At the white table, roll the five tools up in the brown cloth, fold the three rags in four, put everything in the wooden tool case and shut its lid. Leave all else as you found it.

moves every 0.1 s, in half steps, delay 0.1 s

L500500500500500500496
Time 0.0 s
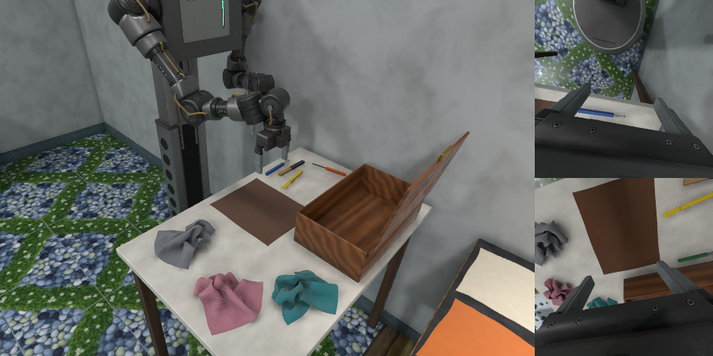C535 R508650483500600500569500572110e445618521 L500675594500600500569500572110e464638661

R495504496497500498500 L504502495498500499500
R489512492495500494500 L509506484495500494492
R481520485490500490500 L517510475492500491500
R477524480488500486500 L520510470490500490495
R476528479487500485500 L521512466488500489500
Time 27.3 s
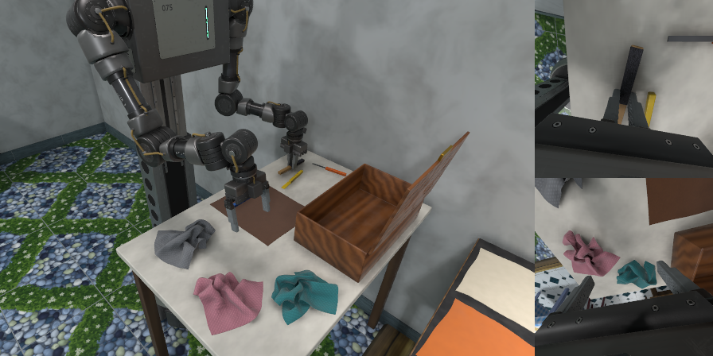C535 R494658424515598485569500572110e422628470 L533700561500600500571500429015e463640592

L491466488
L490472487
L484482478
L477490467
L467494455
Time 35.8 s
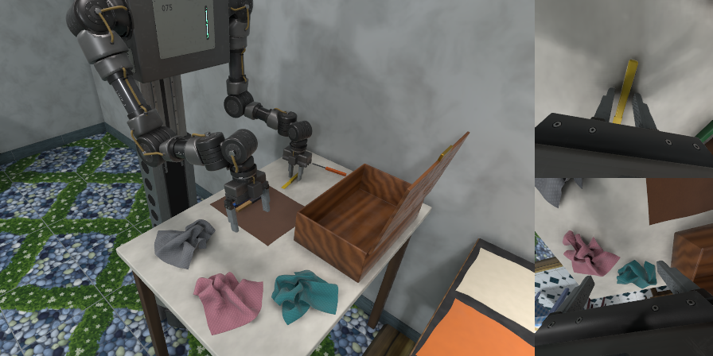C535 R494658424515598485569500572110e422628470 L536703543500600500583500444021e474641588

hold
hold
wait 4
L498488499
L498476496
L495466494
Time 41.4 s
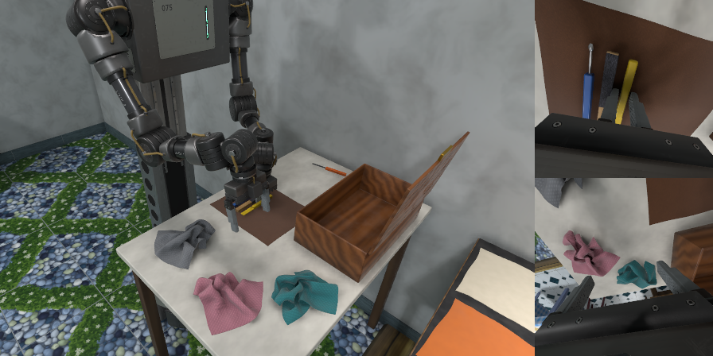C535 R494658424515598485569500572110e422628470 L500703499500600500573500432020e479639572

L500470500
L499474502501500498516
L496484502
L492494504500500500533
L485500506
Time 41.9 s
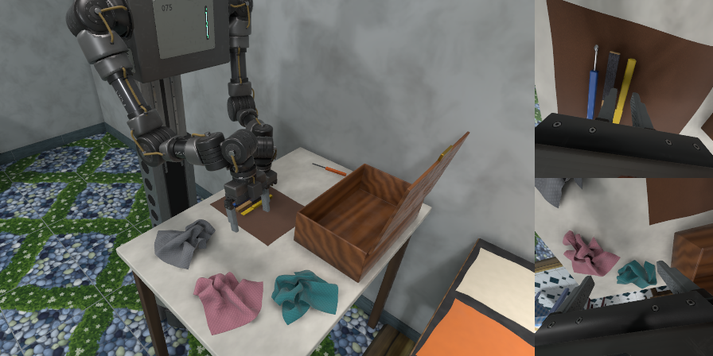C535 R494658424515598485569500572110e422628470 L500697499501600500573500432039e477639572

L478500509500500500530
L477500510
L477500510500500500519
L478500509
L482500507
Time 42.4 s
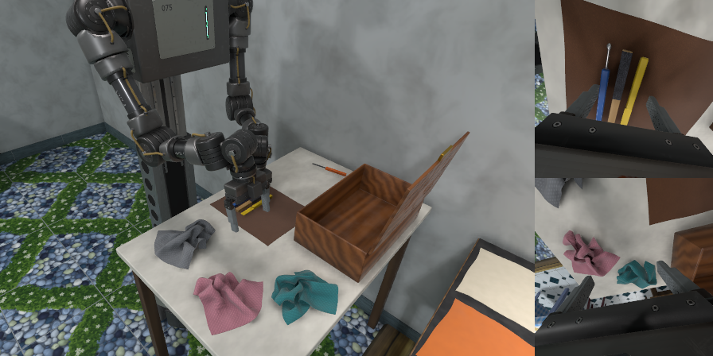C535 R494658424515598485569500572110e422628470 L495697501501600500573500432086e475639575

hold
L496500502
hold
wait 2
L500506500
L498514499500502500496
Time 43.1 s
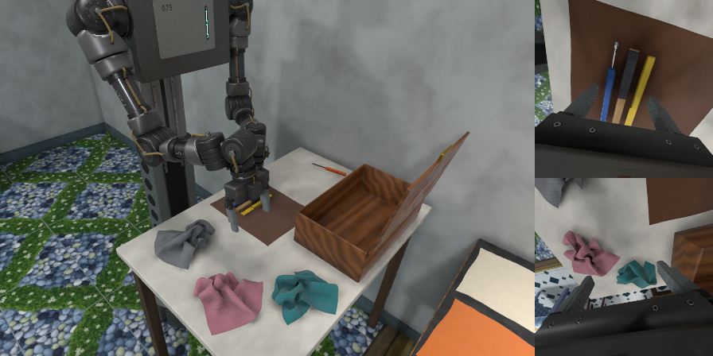C535 R494658424515598485569500572110e422628470 L493697502500600500573500432086e474640576

L500520497
L500522497500500500494
L498518499
L498514499499500502500
L500508500
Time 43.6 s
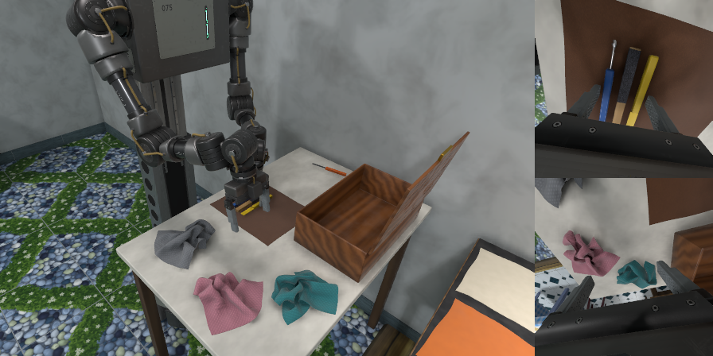C535 R494658424515598485569500572110e422628470 L493701501500600500573500432080e476639576

hold
hold
L500500500500500500494
hold
hold
hold
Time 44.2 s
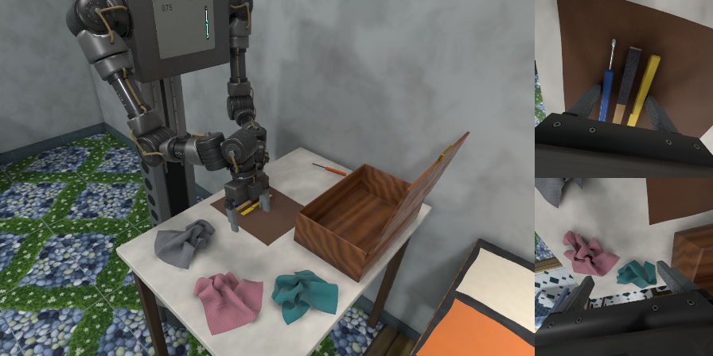C535 R494658424515598485569500572110e422628470 L493702501500600500573500431074e476639576

L500498500500500500493
hold
L500500500500500500494
hold
L499500502500500500493
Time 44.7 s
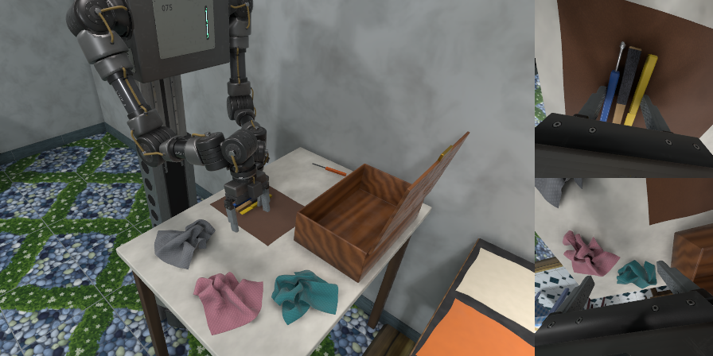C535 R494658424515598485569500572110e422628470 L493702501500600500573500431061e476639576

hold
L500500500500500500494
L500500500
L500500500500500500493
hold
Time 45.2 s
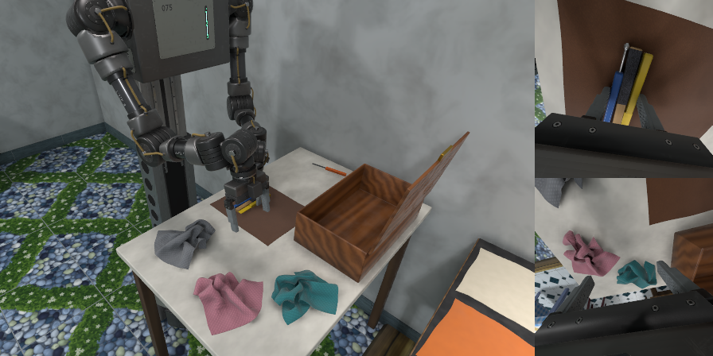C535 R494658424515598485569500572110e422628470 L493702502500600500573500431043e476639576

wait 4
L500500500500500500506
hold
hold
hold
L500498500
L500494500500498500500
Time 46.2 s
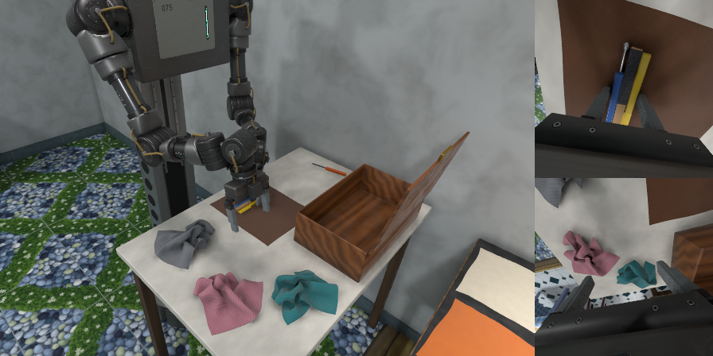C535 R494658424515598485569500572110e422628470 L493702502500600500573500431049e476639576

L502486501
L503478502500496500500
L503470502500494500500
L503468502500492500500
L506470502501490498500
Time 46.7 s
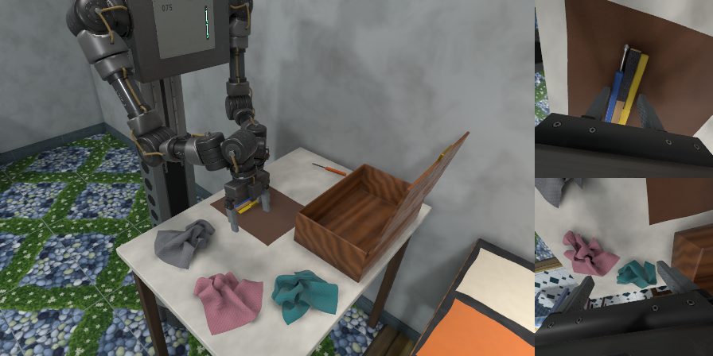C535 R494658424515598485569500572110e422628470 L493698502500600500574500433049e474640576

L508476503501490498500
L514482508500488500500
L522486514498484499500
L533488523498478499497
L545488530497474498500
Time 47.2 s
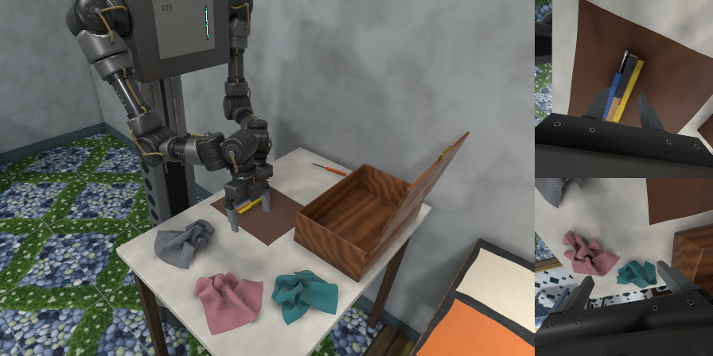C535 R494658424515598485569500572110e422628470 L497692504501600500582499442049e473640578

L558490536496470499500
L567490541494466498500
L572492547497462498500
L578492549495460496500
L580492551495458496497
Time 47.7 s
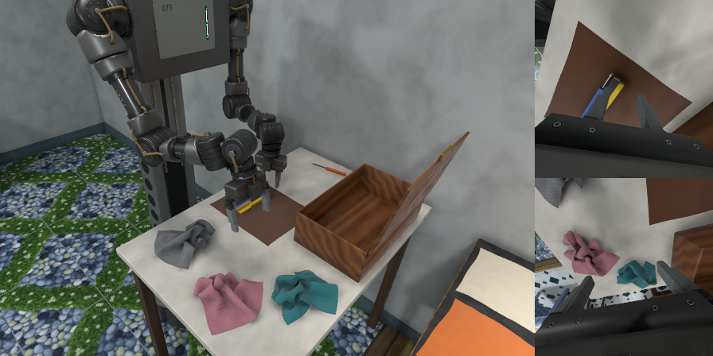C535 R494658424515598485569500572110e422628470 L512690514502600496595497468046e473640583

L580494551494458498500
L580494551497458498500
L575496547497458498500
L570496546498460499497
L561498542497464500500
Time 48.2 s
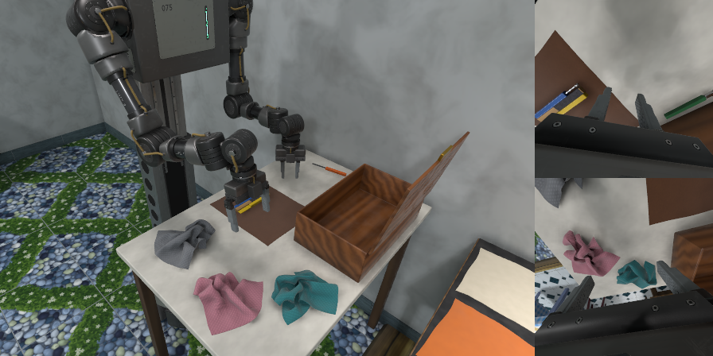C535 R494658424515598485569500572110e422628470 L530688524506600494600494500043e474640585

L556498538500466500500
L553500536500466500500
L552502534502466501500
L552502534500464503500
L552502534500464503496
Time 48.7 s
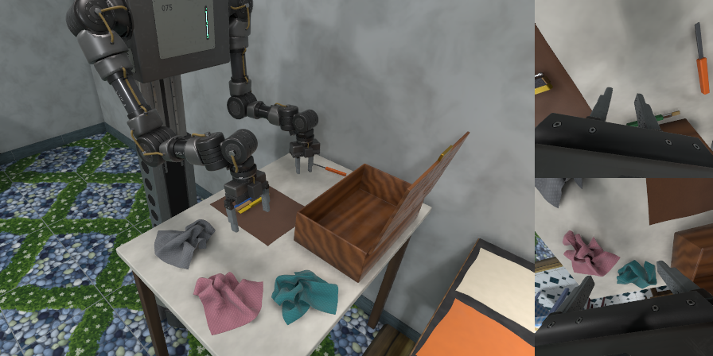C535 R494658424515598485569500572110e422628470 L544688534506600495595496530040e479640584

L549502535500464503500
L549502535502466504495
L547502534502466504500
L546504532502466504500
L544504531502466504500
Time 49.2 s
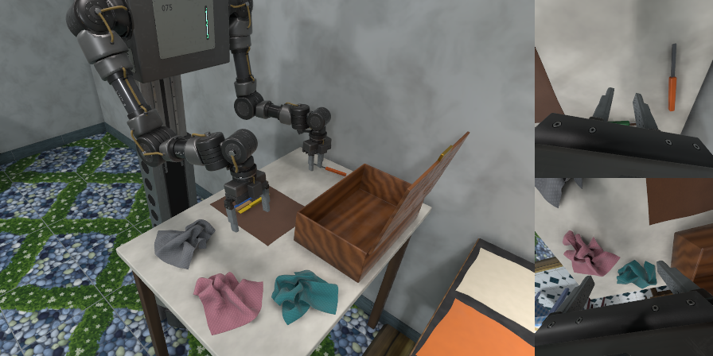C535 R494658424515598485569500572110e422628470 L556689542504600497582498557035e486639582

L541504529502468504500
L539504528503470502497
L536504525502474501500
L533502523502476501500
L528502519500478503500
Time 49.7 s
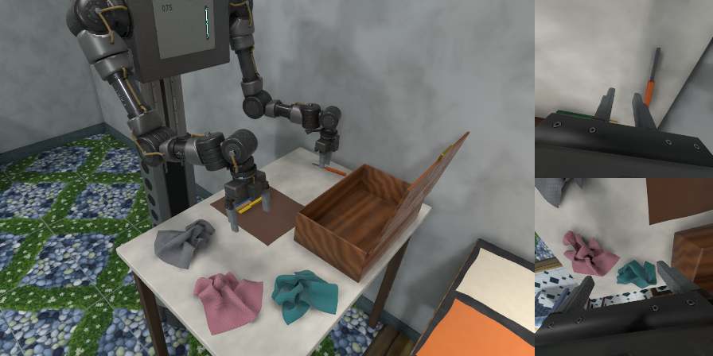C535 R494658424515598485569500572110e422628470 L567690549502600499565499576032e495637581

L525500517500482503500
L517500513502486501500
hold
L502500501500498500500
hold
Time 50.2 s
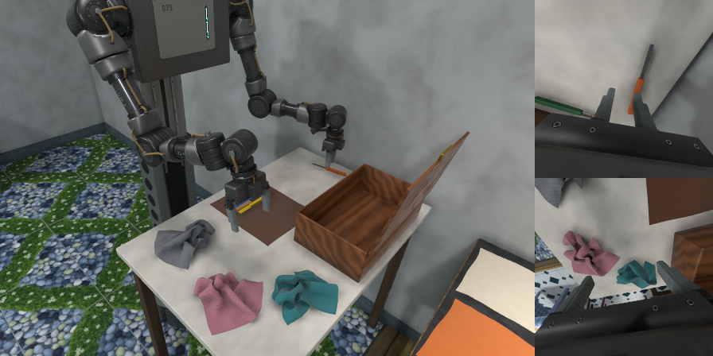C535 R494658424515598485569500572110e422628470 L572691553500600500553500585032e499636581

hold
L500500500
hold
L502502504
L507506508502500497500
L512510514504500495500
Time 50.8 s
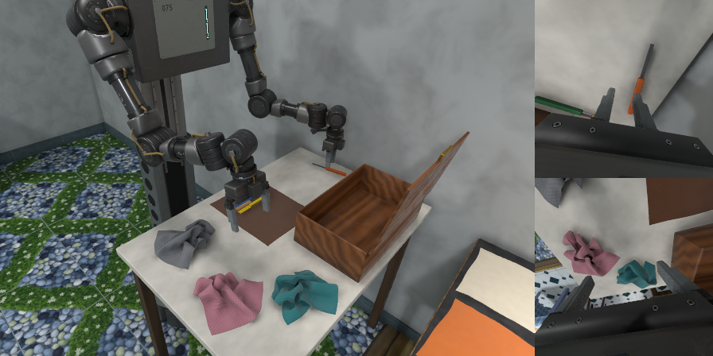C535 R494658424515598485569500572110e422628470 L572691553500600500553500585032e499636580

L514514518504500495500
L517516521505500496500
L517516521505500496500
L514518518504500495500
L509518512502500497500
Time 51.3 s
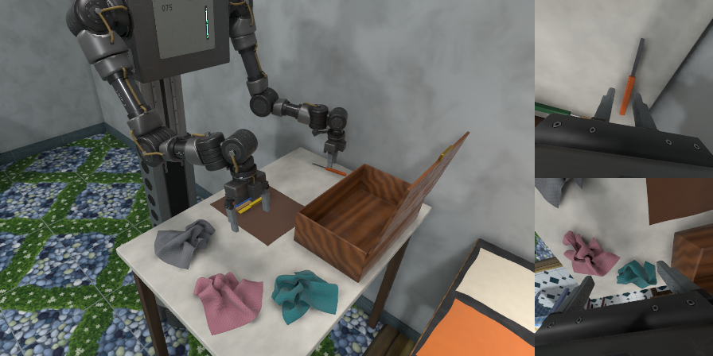C535 R494658424515598485569500572110e422628470 L576694557503600504553495584032e501636583

L504520508
L503518502
L500522503
L500524500
L500522500
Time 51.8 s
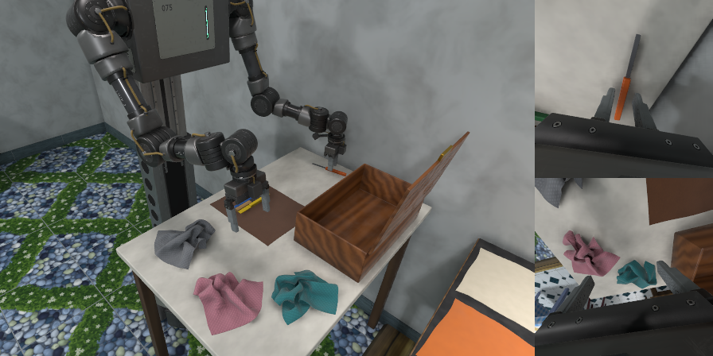C535 R494658424515598485569500572110e422628470 L577699559505600505553493584032e502635583

L500516500
L500510500
hold
hold
hold
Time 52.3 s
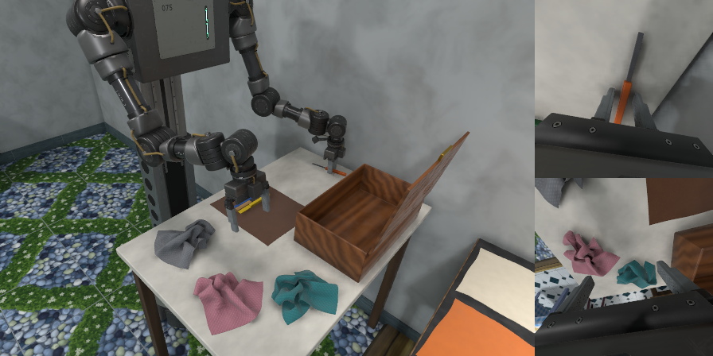C535 R494658424515598485569500572110e422628470 L577703559505600505553493584032e502635583

L499500502500500500468
hold
hold
hold
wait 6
L494488495500502500500
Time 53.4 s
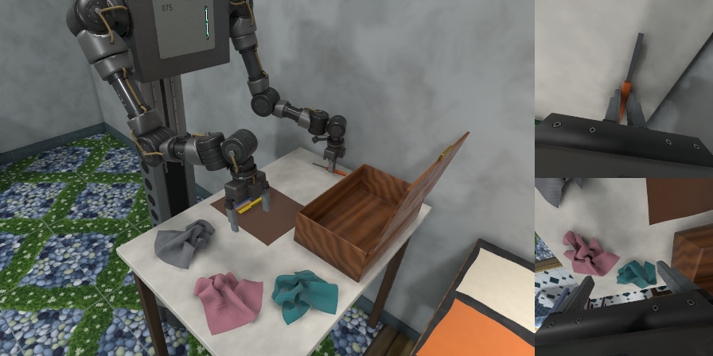C535 R494658424515598485569500572110e422628470 L577703559505600505553493584012e502635583

L490478490
L485470486500504500500
L481466485499504502500
L479466484499504502500
L478470483499504502500
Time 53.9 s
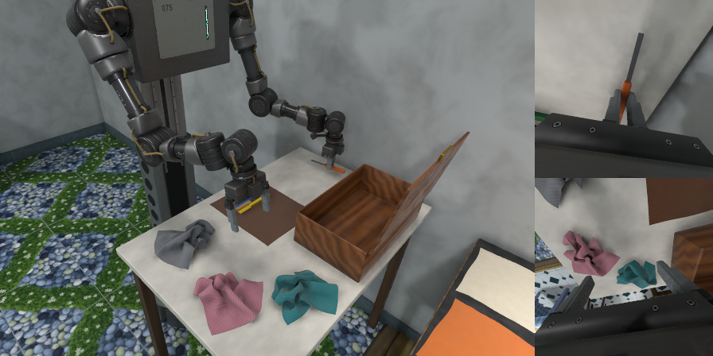C535 R494658424515598485569500572110e422628470 L574697557505600504555494583012e500636584

L475478481499506502500
L471484478499508502500
L468488476499512502500
L465490473498518499500
L459490471498522499500
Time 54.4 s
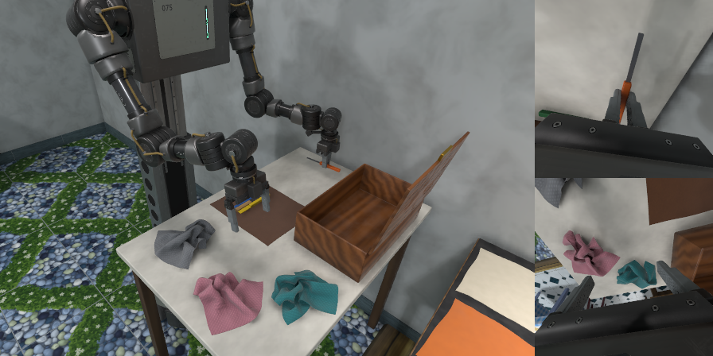C535 R494658424515598485569500572110e422628470 L566692551504600503563495578012e494638584

L456490469497526498500
L453490466497528498500
L451492465497530498500
L448494463497534498500
L448494463497536498500
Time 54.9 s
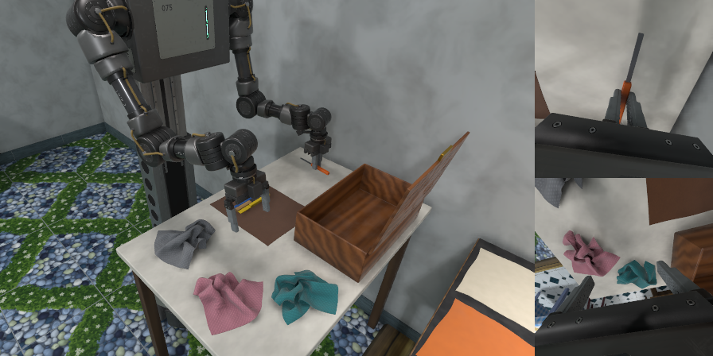C535 R494658424515598485569500572110e422628470 L556690543507600500578495563012e487639585

L445494463497538498500
L444494462498538499500
L440496460498538499500
L442498461498538499500
L444498462498536499500
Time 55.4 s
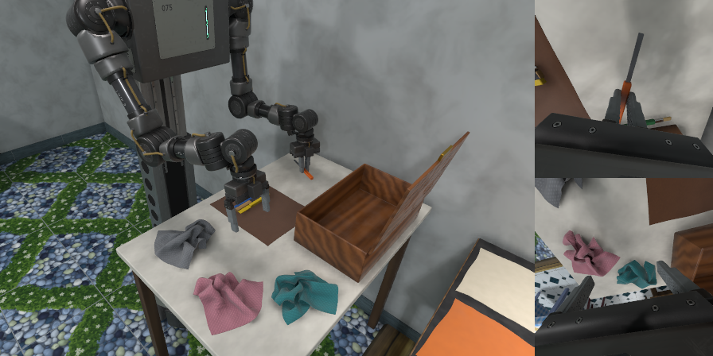C535 R494658424515598485569500572110e422628470 L542688534508600496594494535012e479640586

L444498462500536500500
L442498461502534501500
L436502461503536502500
L432502458503538502500
L427500457503540502500
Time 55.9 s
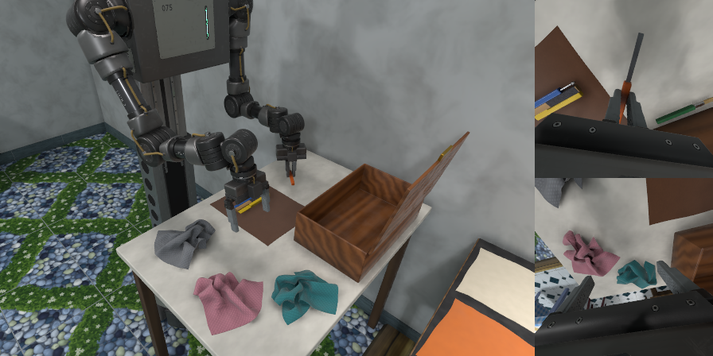C535 R494658424515598485569500572110e422628470 L527689525506600495600494505012e474641587

L424500455503540502500
L423502456503540502500
L423502456505542504500
L424502457505542504500
L429502458505538504500
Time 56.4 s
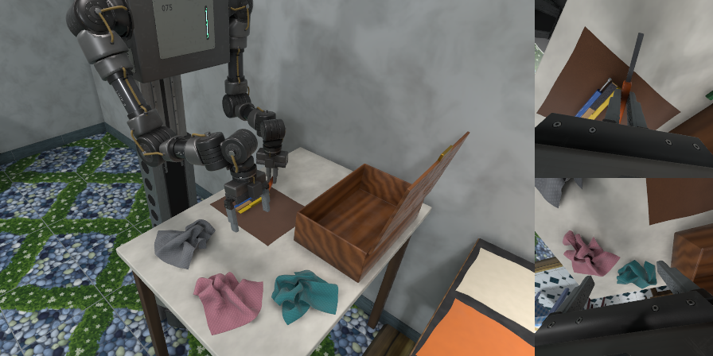C535 R494658424515598485569500572110e422628470 L508689514503600497595497470012e472640585

L434502462503536502500
L441502465503532502500
L450502470503530502500
L463504476502524501500
L471506483502520501500
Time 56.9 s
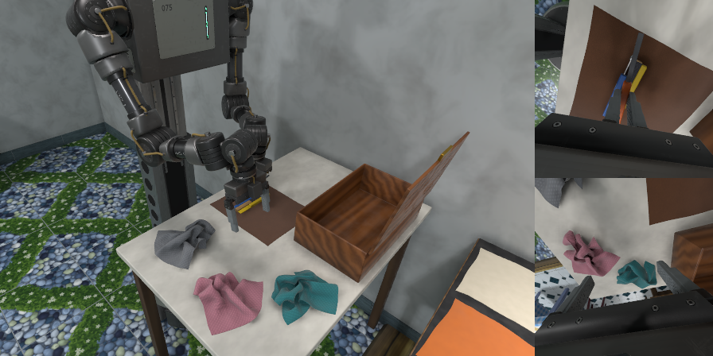C535 R494658424515598485569500572110e422628470 L494690505501600500583500444012e471640579

L478510486500516500500
L484516488500512500500
L487522490500510500500
L489524492499510502500
L490522493499508502500
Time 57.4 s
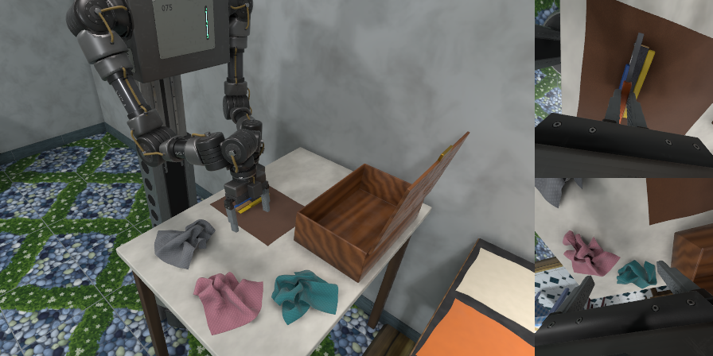C535 R494658424515598485569500572110e422628470 L489693502501600500575500434012e472640577

L494520495500506500500
L497512498
L497504500
hold
hold
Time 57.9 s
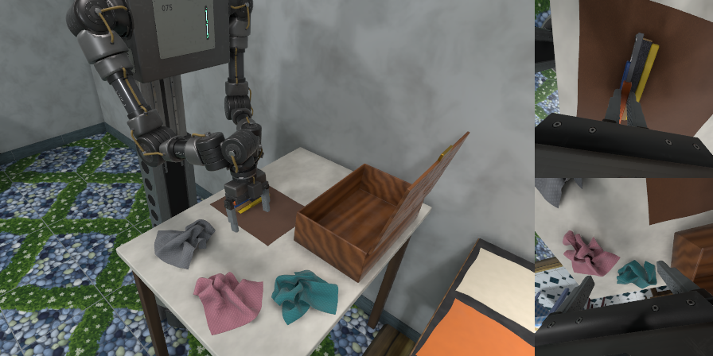C535 R494658424515598485569500572110e422628470 L488697501500600500573500432012e473640576

L500500500
hold
L501502498
L500506500
L500508500
L500508500
L500508500
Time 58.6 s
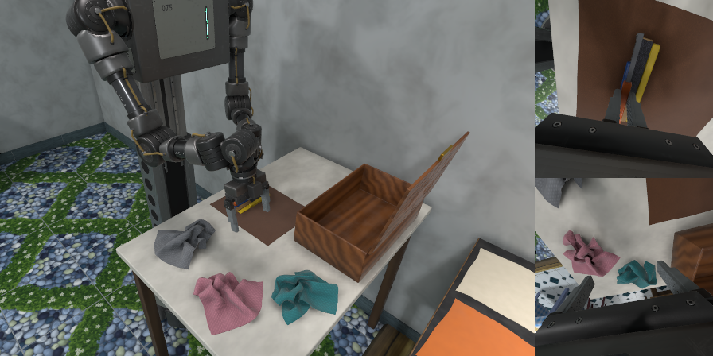C535 R494658424515598485569500572110e422628470 L488698501500600500573500432012e474640576

L500508500
L500508500
L500506500
L500506500
L500500500
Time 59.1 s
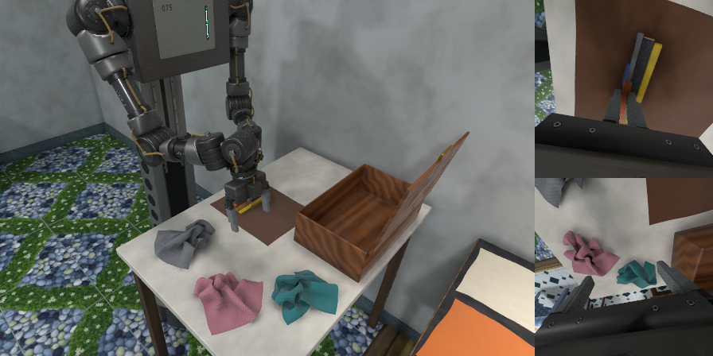C535 R494658424515598485569500572110e422628470 L488700501500600500573500432012e474640576

L500498500
hold
hold
hold
hold
L500500500500500500510
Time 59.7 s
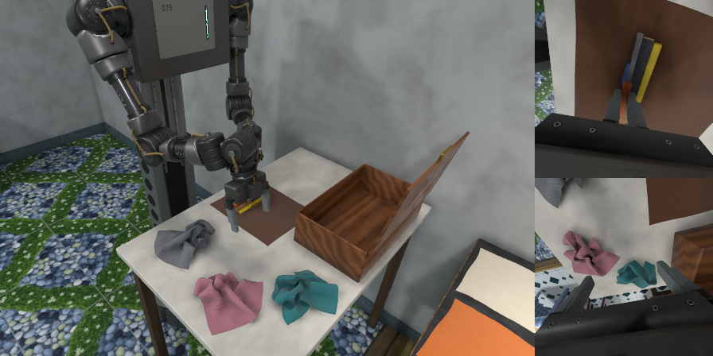C535 R494658424515598485569500572110e422628470 L488699501500600500573500432012e474640576

L500498500500500500507
hold
hold
hold
hold
L502490501
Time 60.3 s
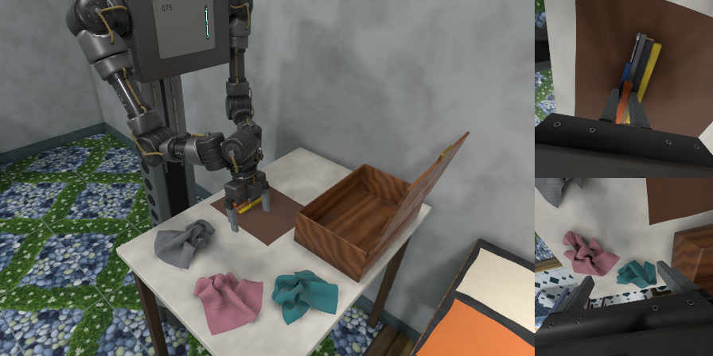C535 R494658424515598485569500572110e422628470 L488699501500600500573500432019e474639576

L502480501
L502472501
L500470503
L502470501
L503474502
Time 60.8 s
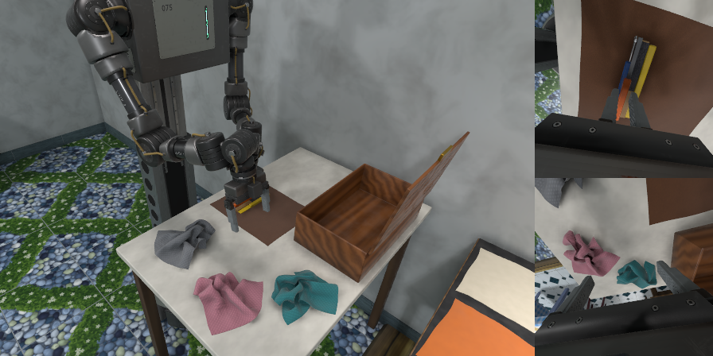C535 R494658424515598485569500572110e422628470 L488694501500600500573500432019e472640576

L509482504
L518490506498500499500
L536494509
L555494514497500498503
L574494519495500496500
